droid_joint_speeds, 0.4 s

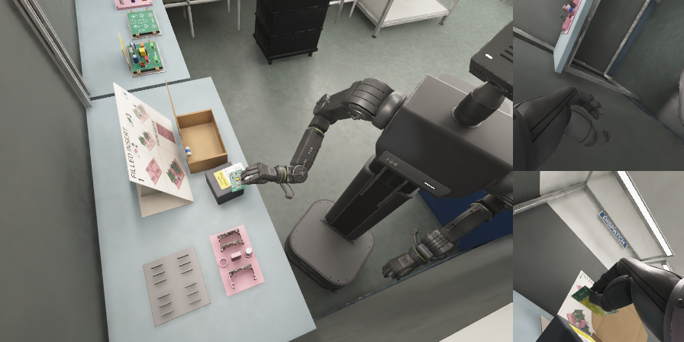R joints -35 27 -3 115 -98 -60 117, 373 -407 997, 73 -59 -34, 27 -21 94, 0, tips 13 33 104, 18 42 105, 4 44 104, -11 44 102, -23 40 92. L joints -48 18 -10 129 -1 -42 -19, 223 187 818, 11 26 -96, -81 58 7, 28, tips 12 -19 105, 19 -59 105, 6 -60 105, -8 -33 55, -18 -33 50. Torso joints 841. Base. Camera 728 -132 1839, -43 -28 -86, -63 77 7

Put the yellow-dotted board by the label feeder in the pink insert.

[0.02, 0.09, 0.03, 0.14, 0.22, 0.26, -0.25, 1.00, 0.000, 0.000, 0.000, 0.000, 0.000, 0.000, 0.000, 0.000, 0.000, 0.000, 0.000, 0.000, 0.000, 0.000, 0.000, 0.00, 0.00, 0.00, 0.00, 0.00, 0.00, 0.00, 0.67, 0.000, 0.000, 0.000, 0.000, 0.000, 0.000, 0.000, 0.000, 0.000, 0.000, 0.000, 0.000, 0.000, 0.000, 0.000, 0.000, 0.000, 0.000, 0.000]
